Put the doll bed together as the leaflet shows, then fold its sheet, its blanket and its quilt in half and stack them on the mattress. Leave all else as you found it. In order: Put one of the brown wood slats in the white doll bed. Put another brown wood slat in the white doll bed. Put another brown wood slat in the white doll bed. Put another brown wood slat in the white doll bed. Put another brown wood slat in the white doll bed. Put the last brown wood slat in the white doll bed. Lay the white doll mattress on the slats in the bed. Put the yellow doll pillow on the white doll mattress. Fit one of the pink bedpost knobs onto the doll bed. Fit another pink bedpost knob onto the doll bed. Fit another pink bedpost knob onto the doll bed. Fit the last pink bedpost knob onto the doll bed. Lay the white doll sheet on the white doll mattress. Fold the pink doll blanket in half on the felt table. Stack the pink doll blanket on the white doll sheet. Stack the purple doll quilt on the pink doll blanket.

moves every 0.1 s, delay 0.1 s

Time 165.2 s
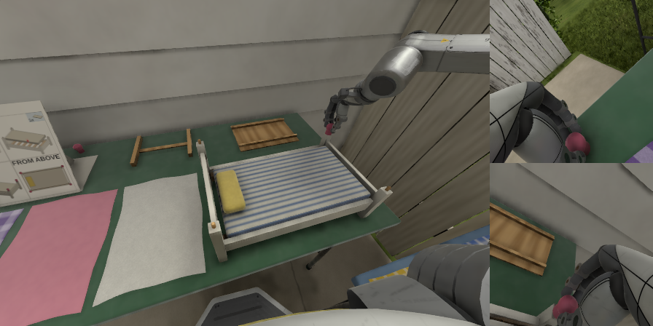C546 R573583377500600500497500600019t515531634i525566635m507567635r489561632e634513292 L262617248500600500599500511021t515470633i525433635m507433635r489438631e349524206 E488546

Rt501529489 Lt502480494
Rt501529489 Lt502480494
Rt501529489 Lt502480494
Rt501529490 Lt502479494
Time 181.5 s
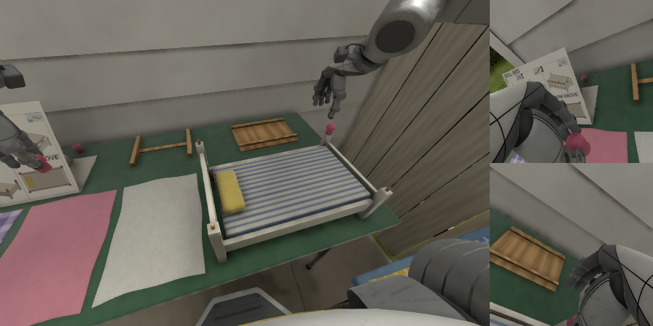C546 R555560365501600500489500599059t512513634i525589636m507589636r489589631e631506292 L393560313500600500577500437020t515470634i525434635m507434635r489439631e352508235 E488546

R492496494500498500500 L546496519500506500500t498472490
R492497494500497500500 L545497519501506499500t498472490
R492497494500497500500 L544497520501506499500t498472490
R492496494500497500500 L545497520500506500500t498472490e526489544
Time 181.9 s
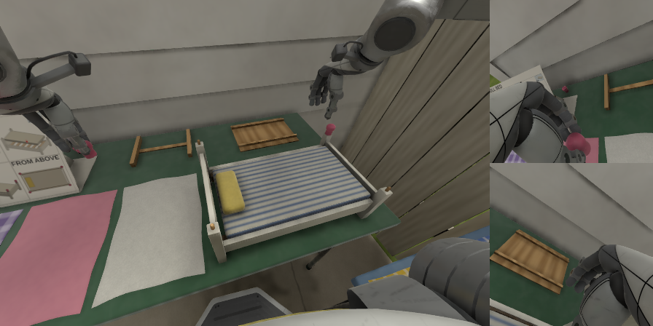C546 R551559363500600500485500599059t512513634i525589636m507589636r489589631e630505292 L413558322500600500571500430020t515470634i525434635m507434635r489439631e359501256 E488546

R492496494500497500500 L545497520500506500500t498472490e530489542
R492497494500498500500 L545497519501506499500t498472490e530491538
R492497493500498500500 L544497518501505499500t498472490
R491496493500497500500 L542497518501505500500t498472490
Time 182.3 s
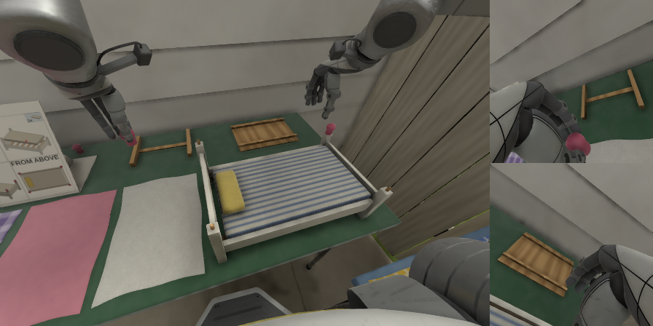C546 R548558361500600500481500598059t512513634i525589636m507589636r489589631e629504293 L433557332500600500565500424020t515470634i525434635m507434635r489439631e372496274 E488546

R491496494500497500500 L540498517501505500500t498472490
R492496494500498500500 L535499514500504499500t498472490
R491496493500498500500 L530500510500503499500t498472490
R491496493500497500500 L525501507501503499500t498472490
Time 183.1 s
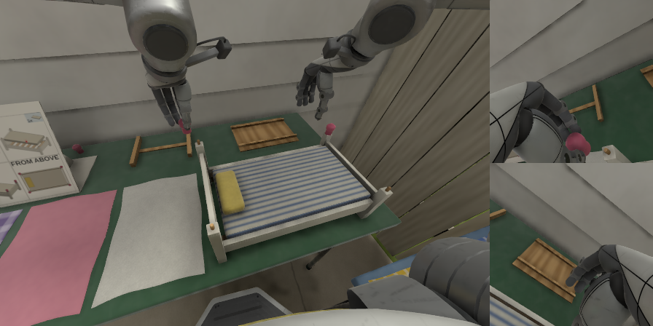C546 R541556356501600500474500597059t512513634i525589636m507589636r489589631e627502295 L460557343500600500557500418020t515470634i525434635m507434635r489439631e395495295 E488546

R497498497500499501500 L508500501500501499500t497472490
L503500500t497472490
Lt497472490
Lt497472490
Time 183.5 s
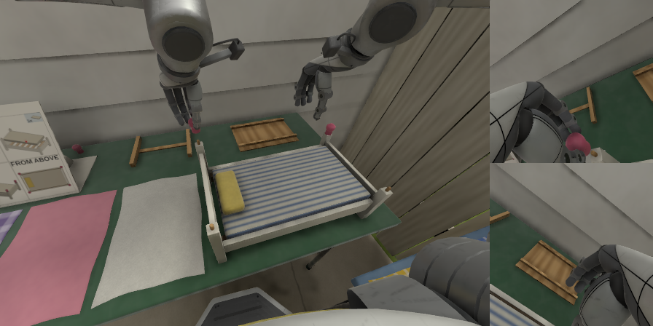C546 R540555355500600500472500596059t512513634i525589636m507589636r489589631e626502295 L466558344500600500556500417020t515470634i525434635m507434635r489439631e398495297 E488546

R499499499 Lt497472490
Lt497472490
Lt497472490
R498498498 L499500498t497472490
R497498498 L497500497t497472490
Lt497472490
Lt497472490
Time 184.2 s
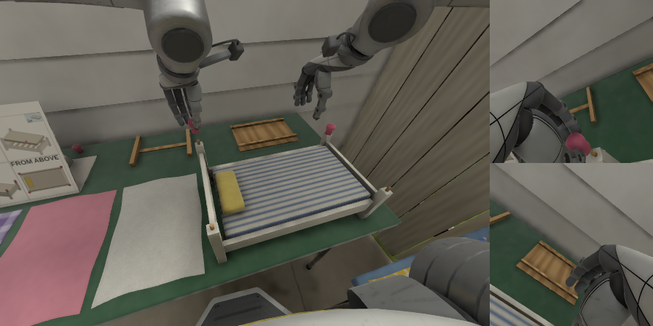C546 R539555355500600500472500596059t512513634i525589636m507589636r489589631e626502295 L466558344500600500556500417020t515470634i525434635m507434635r489439631e397495297 E488546

Lt497472490
Lt497472490
Lt497472490
L499501500499500500500t497472490
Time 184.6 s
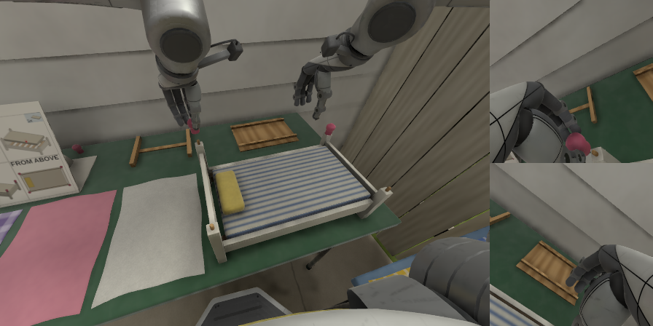C546 R539555355500600500472500596059t512513634i525589636m507589636r489589631e626502295 L465558344500600500556500417020t515470634i525434635m507434635r489439631e397495297 E488546

L499503502497500500500t497472490
L498504502497500500500t496472490
L498505502498500500500t496472490e501502502
L499506500t496472490
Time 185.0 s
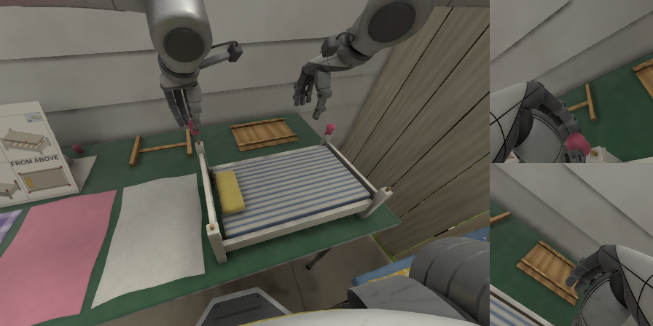C546 R539555355500600500472500596059t512513634i525589636m507589636r489589631e626502295 L465560345500600497556497417020t515470634i525434635m507434635r489439631e398496298 E488546

L500507499t496472490
L499508499t496472490
L499508499t496472490
L499507498t496472490
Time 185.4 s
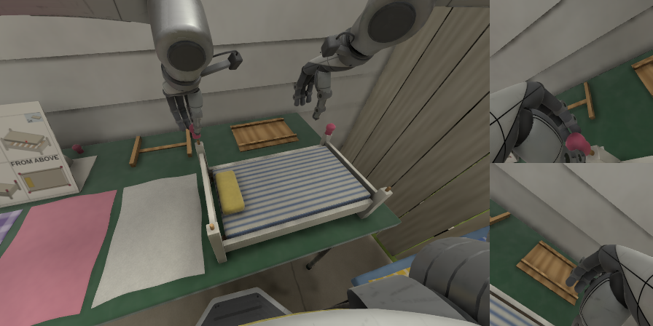C546 R539555355500600500472500596059t512513634i525589636m507589636r489589631e626502295 L465563345500600496556497417020t515470634i525434635m507434635r489439631e398497299 E488546

L499505498t496472490
Lt496472490
Lt496472490
L500499499t496472490
Lt496472490
Lt496472490
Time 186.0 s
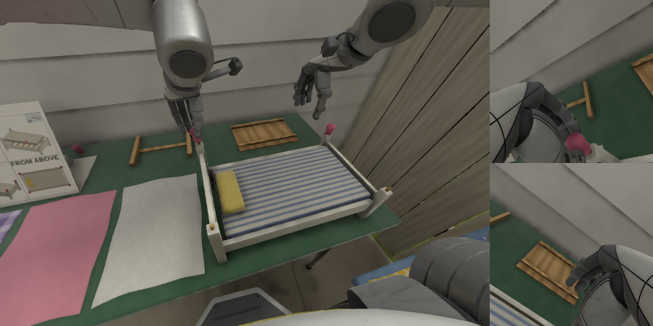C546 R539555355500600500472500596059t512513634i525589636m507589636r489589631e626502295 L465565345500600496556496417020t515470634i525434635m507434635r489439631e398498299 E488546

Lt496472490
Lt496472490
L499500499t496472490
L499501499t496472490
L499502499t496472490
L499502498t496472490
L499502498t496472490
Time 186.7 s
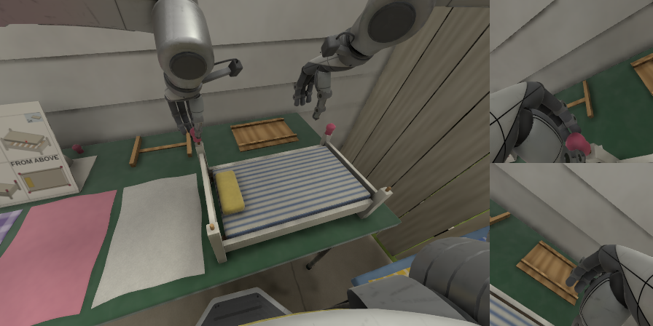C546 R539555355500600500472500596059t512513634i525589636m507589636r489589631e626502295 L465566345500600496556497417020t515470634i525434635m507434635r489439631e398499300 E488546

L499503499t495472490
L499503499t495472490
L499503499t495472490
L499503499t495472490
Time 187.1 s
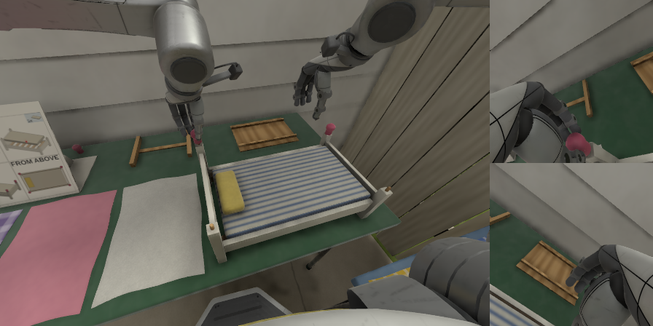C546 R539555355500600500472500596059t512513634i525589636m507589636r489589631e626502295 L465568345500600496556496417020t515470634i525434635m507434635r489439631e398499300 E488546

L499503498t495472490
L499502498t495472490
L499502499t495472490
L499503499t495472490
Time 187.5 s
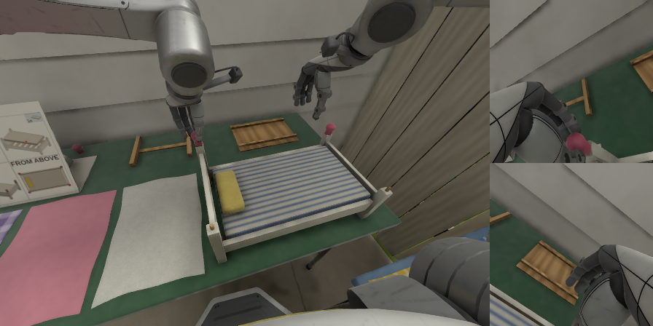C546 R539555355500600500472500596059t512513634i525589636m507589636r489589631e626502295 L465569345500600496556496417020t515470634i525434635m507434635r489439631e398500300 E488546

L499503499t495472490
L499503499t495472490
L499504499t495472490
Lt495472490
L499505499t495472490
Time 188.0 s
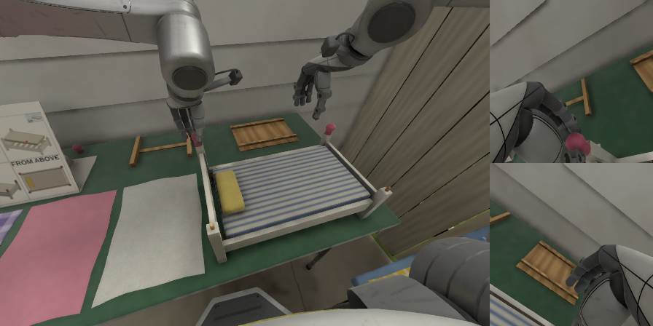C546 R539555355500600500472500596059t512513634i525589636m507589636r489589631e626502295 L465570345500600496556497417020t515470634i525434635m507434635r489439631e398500301 E488546

Lt495472490
L499505499499500500500t495472490
Lt495472490
Lt495472490
Lt495472490
Lt495472490
Lt495472490
L499503498t495472490
L499501498t494472490
L499500498t494472490
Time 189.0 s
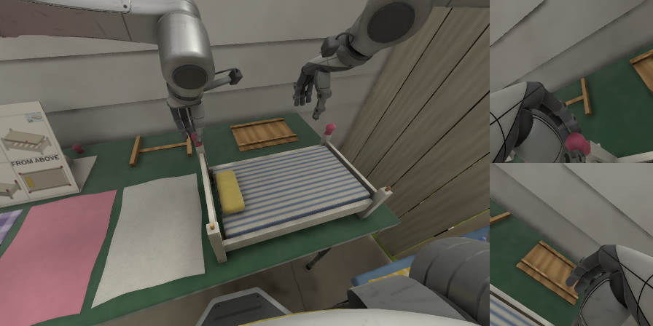C546 R539555355500600500472500596059t512513634i525589636m507589636r489589631e626502296 L465570346500600495556496417020t515470634i524434635m507434635r489439631e398501301 E488546

Lt494472490
L499500498t494472490
Lt494472490
Lt494472490
Lt494473491i498517494
Lt492480494i499512496m500508497
Lt494485496i499509497m500506498
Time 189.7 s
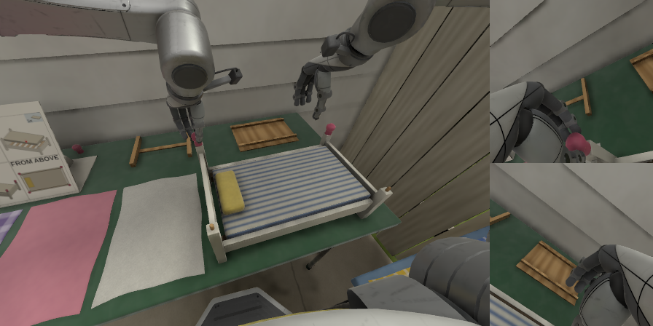C546 R539555355500600500472500596059t512513634i525589636m507589636r489589631e626502295 L465570345500600495556496417020t515470634i525434635m507434635r489439631e398500301 E488546

Lt495489497i499507498m500505498
Lt496491498i499506498m500504498
Lt497493499i499505499m500504499
L499499499t497494499i499504499m500503499
L499498499t498494499i499503499
L499498499t498495499
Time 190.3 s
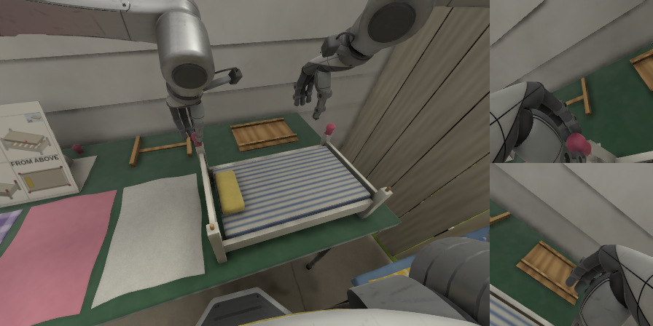C546 R539555355500600500472500596059t512513634i525589636m507589636r489589631e626502295 L465570345500600495556496417022t515472634i525434636m507434636r489439631e398500301 E488546

L500497499t498495499i499502499
Lt498495499
L499498498t499495499m500502499
Lt499495499
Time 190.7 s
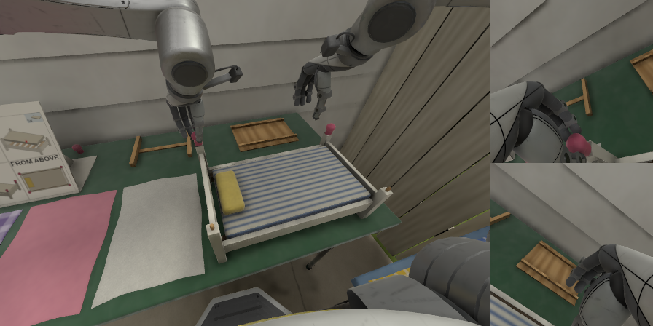C546 R539555355500600500472500596059t512513634i525589636m507589636r489589631e626502295 L465569345500600495556496417022t515472634i525434635m507434636r489439631e398500301 E488546

Lt499495499
Lt499496499
Lt499495499
L500500499t499489498i499505499m499504499
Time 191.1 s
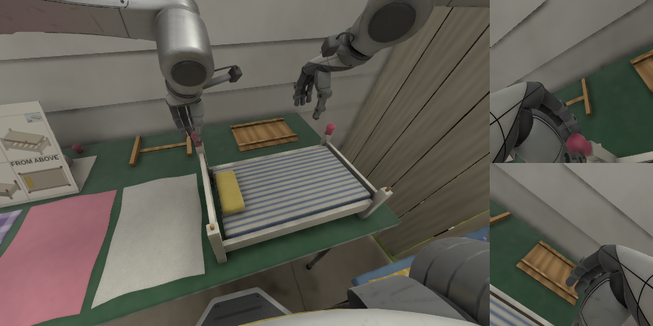C546 R539555355500600500472500596059t512513634i525589636m507589636r489589631e626502295 L465569345500600495556496417023t515472634i525433635m507434635r489439631e398500300 E488546

L500501499t500481495i499509497m499506498
L499502499t501478493i499512496m499507497
L499503499t500479494m500508497
L499503499t500479494i498513496m500509497r500501500
